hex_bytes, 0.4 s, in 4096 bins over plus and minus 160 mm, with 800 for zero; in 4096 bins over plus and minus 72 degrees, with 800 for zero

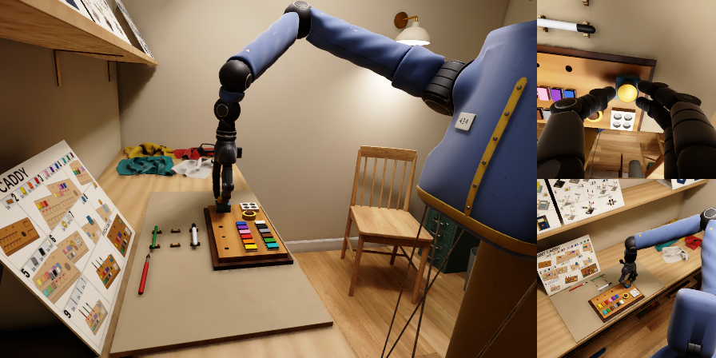R -114 347 915, -1 100 0, -32 0 95, 34, tips 0 -29 177, 15 27 178, -15 27 178. Base. Camera 1237, 2 30 96, 100 -8 0

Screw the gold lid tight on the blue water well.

80A7FC805800800800EB580083A8008007C48018007C7801800800800
